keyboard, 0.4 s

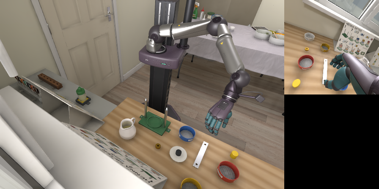R 353 608 457, 9 98 -16, -81 -2 -58, 52, tips 15 13 125, 21 81 126, 4 80 126, -13 81 121, -28 82 109. Base. Camera 771, 0 66 75, 100 0 0

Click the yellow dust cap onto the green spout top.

> d52 f41 s25 i4 q15 j4
